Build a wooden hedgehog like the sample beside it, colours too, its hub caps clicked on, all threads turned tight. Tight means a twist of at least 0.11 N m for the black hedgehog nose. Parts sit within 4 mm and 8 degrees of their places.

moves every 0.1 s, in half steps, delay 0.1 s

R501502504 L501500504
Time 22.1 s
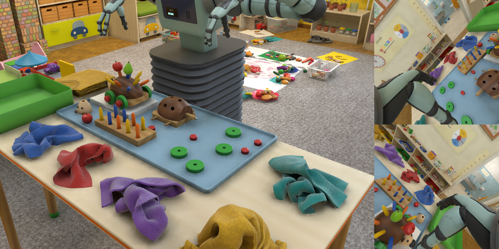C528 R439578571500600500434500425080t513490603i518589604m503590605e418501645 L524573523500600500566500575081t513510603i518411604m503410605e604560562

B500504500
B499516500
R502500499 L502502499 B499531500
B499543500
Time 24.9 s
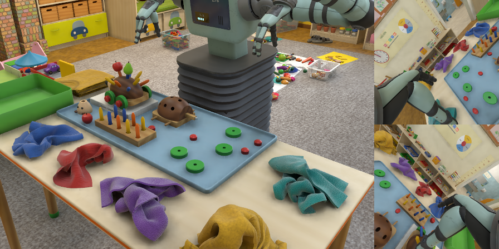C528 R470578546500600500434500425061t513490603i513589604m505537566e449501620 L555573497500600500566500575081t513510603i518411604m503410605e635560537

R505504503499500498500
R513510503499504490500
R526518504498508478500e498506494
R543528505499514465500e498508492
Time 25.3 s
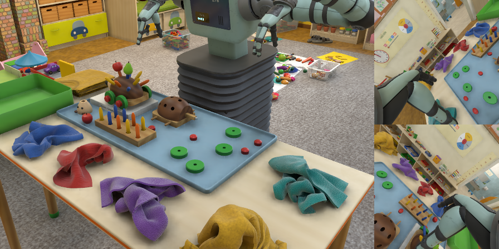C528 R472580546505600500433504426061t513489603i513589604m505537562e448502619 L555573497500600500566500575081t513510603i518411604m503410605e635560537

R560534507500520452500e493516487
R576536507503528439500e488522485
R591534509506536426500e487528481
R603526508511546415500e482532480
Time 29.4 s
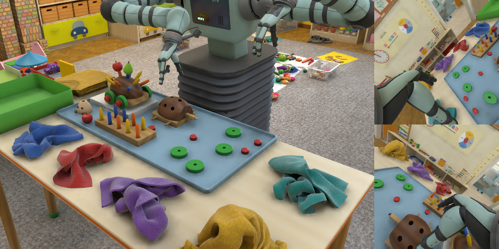C528 R488611540517597485434500425061t513489603i513589604m505537562e432568605 L555573497500600500566500575081t513510603i518411604m503410605e635560537

R501514504t500508502i500493502m500500498
R501526502t500502501i500498501m501500500
R501536502500502500500t500499499i500502499
R501542504t500496499m500500501
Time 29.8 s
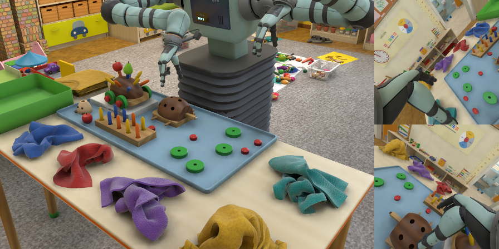C528 R488614540517597485434500425053t513494605i513584605m505537561e433571605 L555573497500600500566500575081t513510603i518411604m503410605e635560537

R501542504
R501532502
R499522502
hold
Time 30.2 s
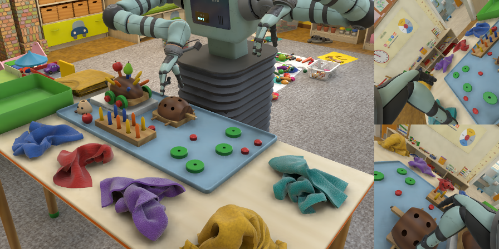C528 R488622540517598486434500425059t513490604i513588604m505537562e434576605 L555573497500600500566500575081t513510603i518411604m503410605e635560537

hold
R501502502
hold
hold
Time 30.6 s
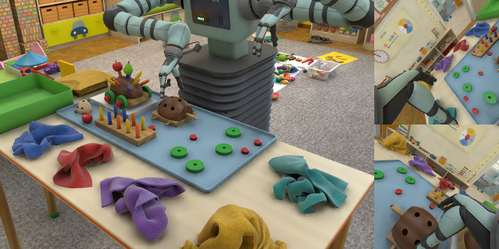C528 R488623540517598485434500425059t513490604i513588604m505537562e434577606 L555573497500600500566500575081t513510603i518411604m503410605e635560537

hold
R499510504
R499520504
R499530502
R501534502498498499500
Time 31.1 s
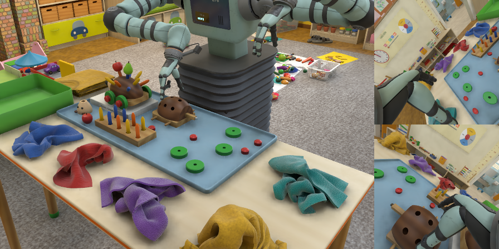C528 R488625540517598485434500425059t513490604i513588604m505537562e434578606 L555573497500600500566500575081t513510603i518411604m503410605e635560537

R501528502
R499518502
R499510502
hold
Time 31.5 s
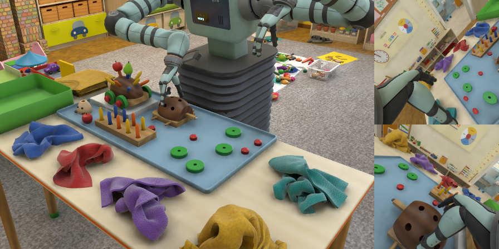C528 R488631540517597485434500425059t513490604i513588604m505537562e434582607 L555573497500600500566500575081t513510603i518411604m503410605e635560537

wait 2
R501502504
hold
R501502504
hold
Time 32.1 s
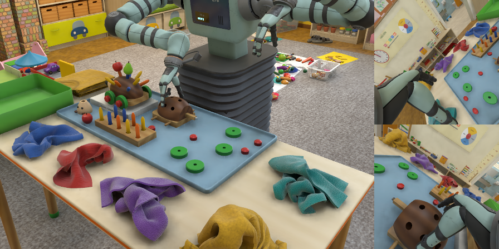C528 R488631540517597485434500425059t513490604i513588604m505537562e434582607 L555573497500600500566500575081t513510603i518411604m503410605e635560537

hold
Rt500502501i500493502
Rt500504501i500490501
Rt500505501
Ri500495500
Rt500504500i500494500
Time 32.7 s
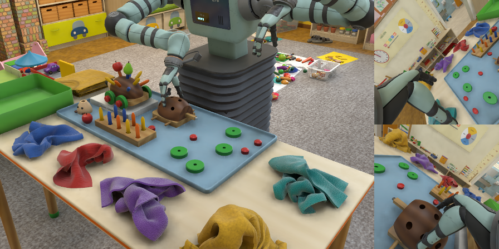C528 R488631540517597485434500425051t513493604i513579605m505537562e434583607 L555573497500600500566500575081t513510603i518411604m503410605e635560537

Rt500503500i500494500
Ri500499500
Rt500502499
Rt500504499
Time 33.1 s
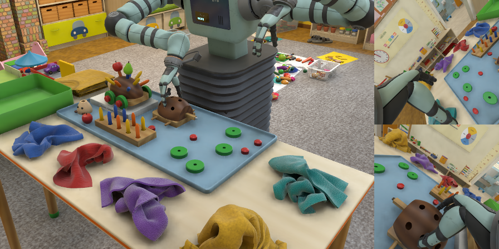C528 R488631540517597485434500425045t513498605i513575605m505537562e434583607 L555573497500600500566500575081t513510603i518411604m503410605e635560537

Rt500504500
Rt500505500
Rt500505500
Rt500505500
Ri500493500
Rt501515500i501482500m500500498
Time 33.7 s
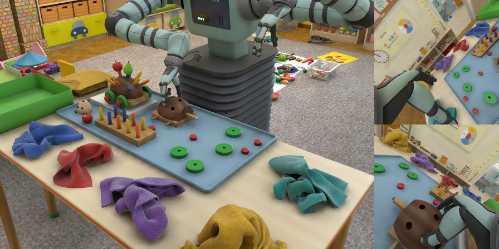C528 R488631540517597485434500425039t513504604i513576605m505537562e434583607 L555573497500600500566500575081t513510603i518411604m503410605e635560537

Rt501525498i502472497m500500497
Rt501528496i502471496
R501502502502500499500t501529495i502471495m500500497
R501502504503500497500
R499502504502500493500t502528496m500500497
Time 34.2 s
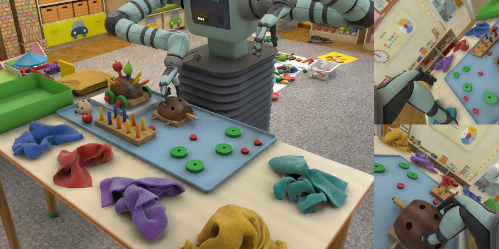C528 R488632540518597485434501425036t513506604i513573605m505537559e435582607 L555573497500600500566500575081t513510603i518411604m503410605e635560537

R499504502502500493500
R499504502504502493500
R499504502506502490500i502473496m500500498
R500506500506500490500
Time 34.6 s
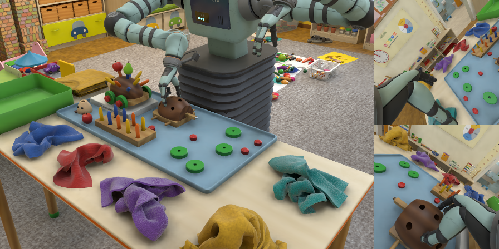C528 R488632540522597488434506425036t513505605i513571605m505537556e434583608 L555573497500600500566500575081t513510603i518411604m503410605e635560537

R500506500504500491500
R501504502504500493500i502476496m500500498
R501506504504500493500t502529495m500501498
hold
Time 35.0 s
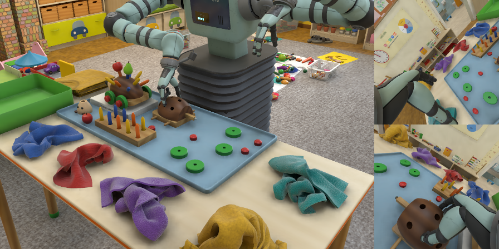C528 R488633540529595492435514426034t513506605i513568605m505537554e433583609 L555573497500600500566500575081t513510603i518411604m503410605e635560537

R499504502
hold
hold
Rt502534493i502475495
Ri503474495e505522505
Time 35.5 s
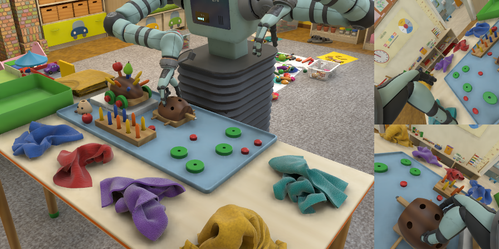C528 R488633540531595493435516426034t513506605i513568605m505538553e433583609 L555573497500600500566500575081t513510603i518411604m503410605e635560537

Rt502535493e509542512
R501500502t502533493e508532508
R501494502e504508501
R501486502500498500500
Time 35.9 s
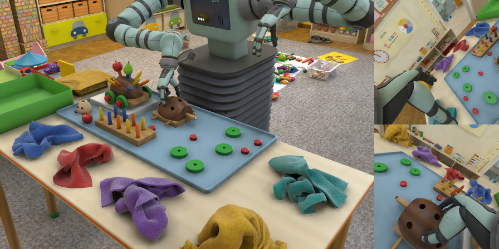C528 R488633540531595493435516426034t513506605i514568605m505538553e434589611 L555573497500600500566500575081t513510603i518411604m503410605e635560537

R499474502500496500500
R497468503498486501500
R493466504498474501500
R491470504499462498500
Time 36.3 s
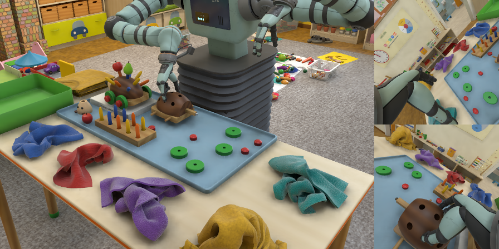C528 R488627540531595495441516421034t512506605i514568605m505538553e433587611 L556573497500600500566500575081t513510603i518411604m503410605e635560537

R489478505499450498500
R486482504498442499500
R486484504498438499500t504533493
R486486504499436498500
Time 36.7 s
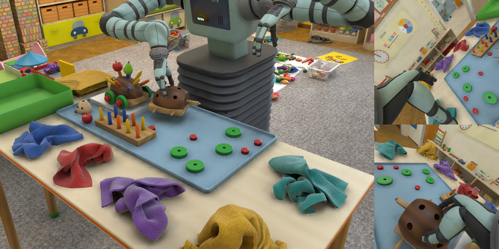C528 R485623541531595507475516404034t512506605i514568605m505538553e428585616 L555573497500600500566500575081t513510603i518411604m503410605e635560537

R486486504499436498500
R488486503499436498500
R490486503500436500500
R494488500500436500500
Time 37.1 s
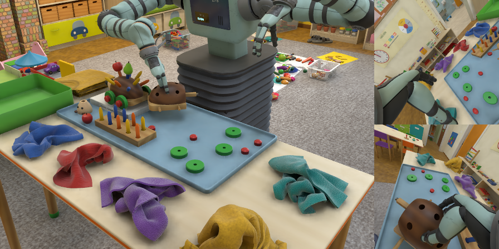C528 R482620542525594522523516404034t512506605i514568605m505538553e426583617 L555573497500600500566500575081t513510603i518411604m503410605e635560537

R497490495500436500500
R500494492505438505500t505533493
R502496491511440510500
R506496490515442517500
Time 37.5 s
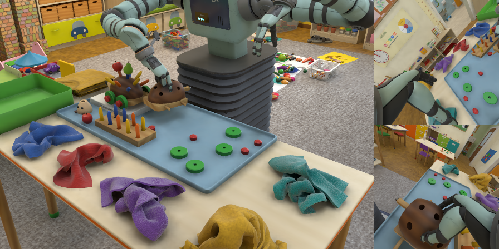C528 R481619541510594534564520426034t513506605i514568605m505538553e430580610 L555573497500600500566500575081t513510603i518411604m503410605e635560537

R508498490519446524500
R510498491518448530500
R511498493517448533500
R511500493515450535500
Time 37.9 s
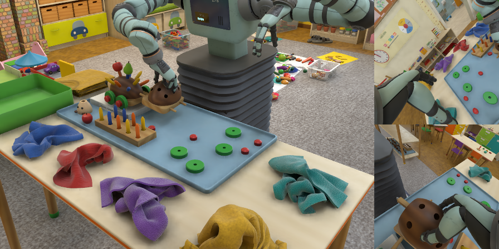C528 R482619538477587544582542461034t514506605i514568605m505538553e444572596 L555573497500600500566500575081t513510603i518411604m503410605e635560537

R511502493510450539500
R513504495506450540500e585470468
R513506495504450538500e576468476
R513508495500448539500e566480485
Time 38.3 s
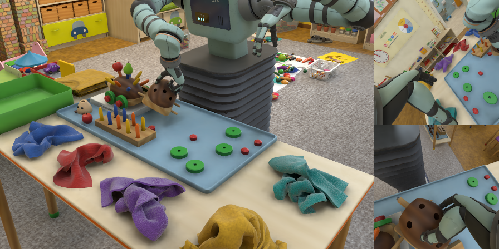C528 R483619536439571535575566497034t514506605i514568605m505538553e463566587 L555573497500600500566500575081t513510603i518411604m503410605e635560537

R514508496496448538500e546502492
R512508499491448537500e525520500
R512510499487450537500
R512510499484450535500
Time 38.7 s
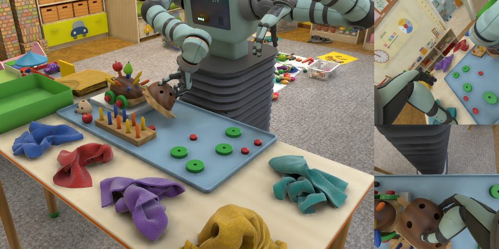C528 R485620533414551503550584519034t514506605i514568605m505538553e472566585 L555573497500600500566500575081t513510603i518411604m503410605e635560537

R512512499482448534500
R510510497477448531500
R510512497474450527500
R508512498474450526500e473522509
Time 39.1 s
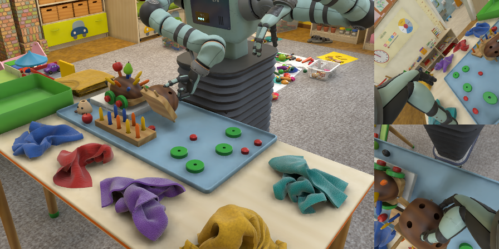C528 R487622530411525462519596519034t514506605i514568605m505538553e471568585 L555573497500600500566500575081t513510603i518411604m503410605e635560537

R505510497471450524500e464528513
R503512497468450521500e461536516
R503514497470454518500e465526515
R503514497472460513500
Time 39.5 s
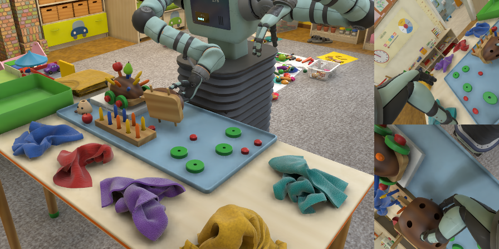C528 R489624528430499428499600500033t515507605i514568605m505538553e463575588 L555573497500600500566500575081t513510603i518411604m503410605e635560537

R501516498478470510500
R502514499487480505500
R500512500493490504500
hold
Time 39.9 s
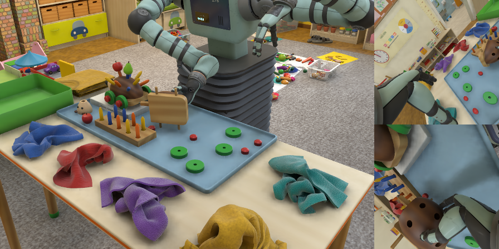C528 R490627527446485417494599486033t515507605i514568605m505538553e459576590 L555573497500600500566500575081t513510603i518411604m503410605e635560537

R499502502
Rt502533493i501473495
hold
hold
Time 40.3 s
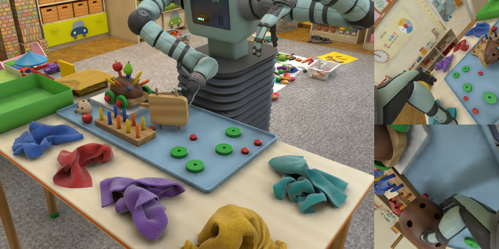C528 R490627527447484417494599486033t515507605i513568605m505538553e459577590 L555573497500600500566500575081t513510603i518411604m503410605e635560537

R501502502495500505500
R501506502492500508500t501531493i503474495
R501508502493500506500
R501508504
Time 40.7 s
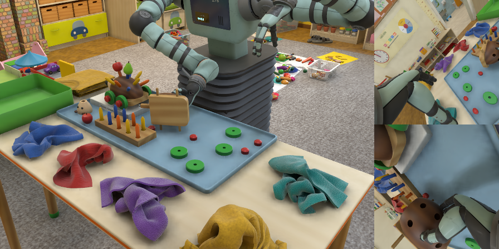C528 R490628527447480417490598482033t515507605i511568604m505538553e460578590 L555573497500600500566500575081t513510603i518411604m503410605e635560537

Rt500530494i504475496
R499502502
hold
hold
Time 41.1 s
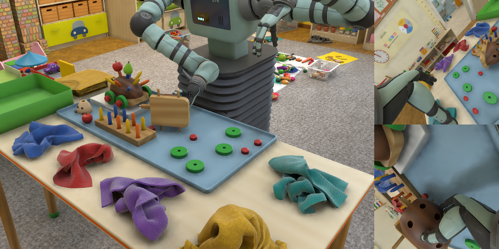C528 R490629527448479417490598482034t514507605i512568604m505538553e461579590 L555573497500600500566500575081t513510603i518411604m503410605e635560537

hold
hold
Li501500500m501500500
Li502500500
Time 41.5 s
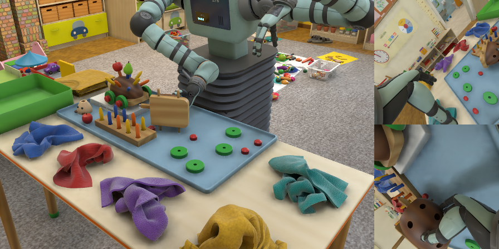C528 R490629527448479417490598482034t513507605i513568605m505538553e461579590 L555573497500600500566500575081t513510603i518411604m503410605e635560537

Lm502500500
hold
hold
hold
hold
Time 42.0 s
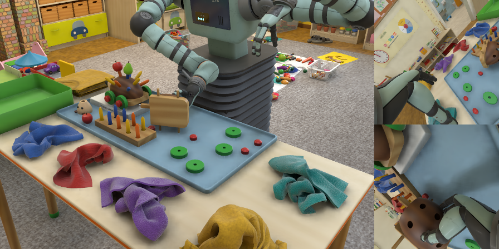C528 R490629527448479417490598482034t513507605i513568605m505538553e461579590 L555573497500600500566500575081t513510603i520411604m505410605e635560537

L496506501t500498501i500505501m500503500
L489516499500502500500t500496501i500508501m500505500
L480536493500506500500t500495501m500505500
L470556489500508500500t500495501i500504500m500505500
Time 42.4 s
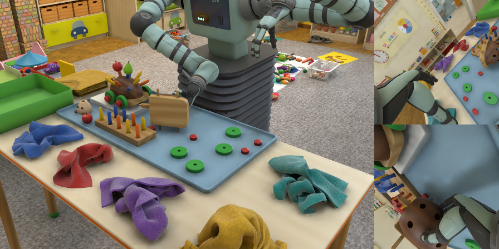C528 R490629527448479417490598482034t513507605i513568605m505538553e461579590 L554575497500600500567500575081t513509604i520416605m506413605e635560537

L461576483498512501500m500505500
L453594479498514501500t500497500m500504500
L449604478498514501500t500497500e473492470
Re501496498 L446606477498514501500e463502462
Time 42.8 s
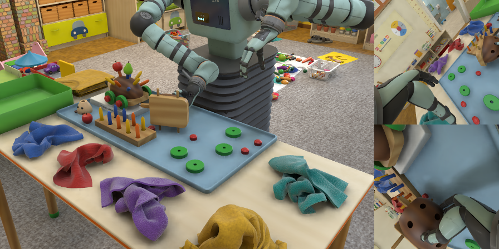C528 R490629527448479417490598482034t513507605i513568605m505538553e461579590 L546591493501600500573499569072t513504605i520420605m505419605e632559533

L448606474499514502500t500501499i500501500e459542461
L450604476499514502500t500497501i500503501m500504500e456588466
L454602481499514502500t500499500i501500500m500501500
L459594486498512501500
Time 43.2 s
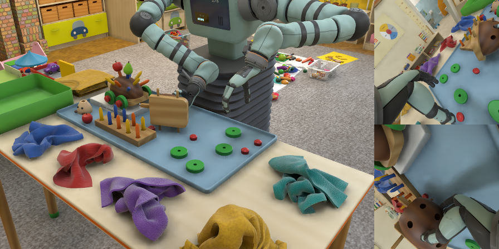C528 R490629527448479417490598482034t513507605i513568605m505538553e461579590 L535614487501600500579499561069t513502605i520421606m505421605e623568526

L471578491500508500500
L482560494m500499500
L492542500498502501500
L497526503
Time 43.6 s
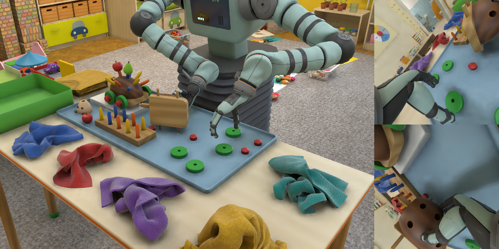C528 R490629527448479417490598482034t513507605i513568605m505538553e461579590 L528631484501600501583499556068t513501605i520420605m505421605e616584524

hold
L501504502
hold
hold
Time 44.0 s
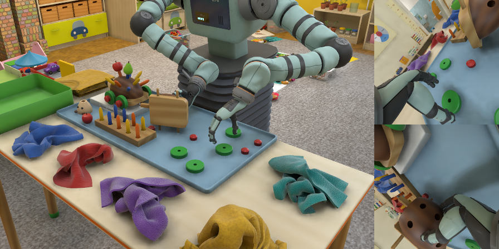C528 R490629527448479417490598482033t513507605i513568605m505538553e461579590 L528635484500600500583500555068t513501605i521420605m505421605e615586525

Rt500530494
hold
hold
hold
L501500504
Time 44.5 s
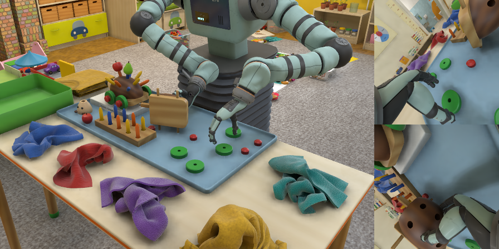C528 R490629527448479417490598482034t513507604i513568605m505538553e461579590 L528635484500600500583500555068t513501605i521420605m505421605e615587525

hold
L501500504
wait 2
L501512502
L501524502
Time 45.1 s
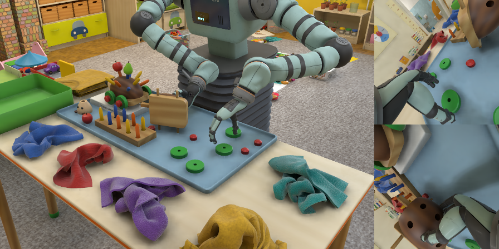C528 R490629527447479417490598482034t513507604i513568605m505538553e461579590 L528635484500600500583500555068t513501605i521420605m505421605e615586525

L501536502
L501544502
L501536502
L501522502
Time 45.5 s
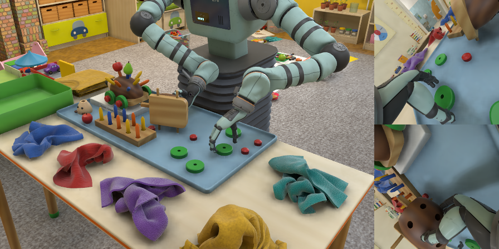C528 R490629527447479417490598482034t512507604i513568605m505538553e461579590 L528643484501600500583500555068t513501605i521420605m505421605e615591526

L501512504
hold
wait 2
Lt500495500i499506500m500506500
Lt500490500i499511500m500511500
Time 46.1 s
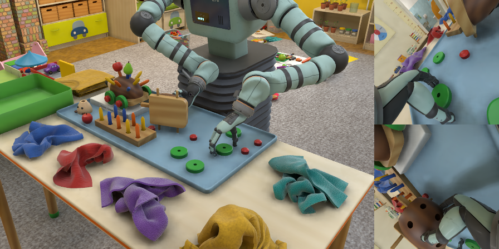C528 R490629527447479417490598482034t512507604i513568605m505538553e461579590 L528645484501600500583500555068t513501605i521420605m505421605e614593527

Lt500489500i500512500m500512500
Lt500490500i500505500m500505500
Lt500497500i500505500m500504500
Li500501500m500502500
